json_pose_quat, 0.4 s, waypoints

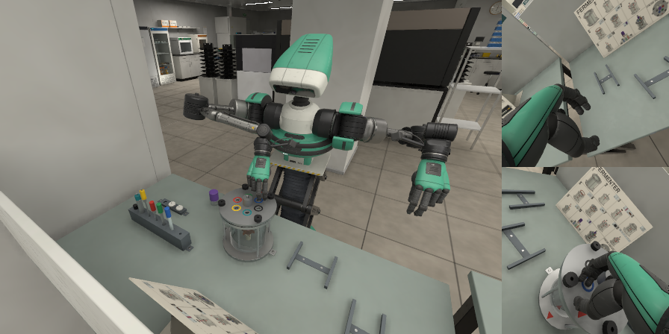R 412 -12 200, 1 0 -100, 97 26 1, 25, tips 15 27 124, 24 67 125, 6 67 125, -10 41 66, -21 39 59. L 340 439 264, 0 -1 -100, -100 -1 0, 46, tips 15 -16 124, 24 -77 125, 6 -77 125, -10 -40 66, -22 -39 60. Base. Camera 1019 253 703, -76 -40 -51, -46 89 -1
{"right": {"position": [0.412, -0.012, 0.200], "rotation": [0.003, 0.608, 0.794, 0.004], "gripper": 0.025, "thumb": [0.015, 0.027, 0.124], "index": [0.024, 0.067, 0.125], "middle": [0.006, 0.067, 0.125], "ring": [-0.010, 0.041, 0.066], "little": [-0.021, 0.039, 0.059]}, "left": {"position": [0.340, 0.439, 0.264], "rotation": [0.001, 0.709, -0.705, 0.003], "gripper": 0.046, "thumb": [0.015, -0.016, 0.124], "index": [0.024, -0.077, 0.125], "middle": [0.006, -0.077, 0.125], "ring": [-0.010, -0.040, 0.066], "little": [-0.022, -0.039, 0.060]}, "base": [0.000, 0.000, 0.000]}

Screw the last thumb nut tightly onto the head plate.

{"right": {"position": [0.421, 0.000, 0.201], "rotation": [0.004, 0.608, 0.794, 0.003], "gripper": 0.024, "thumb": [0.016, 0.027, 0.124], "index": [0.024, 0.066, 0.125]}, "left": {"position": [0.340, 0.441, 0.263], "thumb": [0.015, -0.017, 0.124], "ring": [-0.010, -0.041, 0.066], "little": [-0.021, -0.039, 0.060]}}
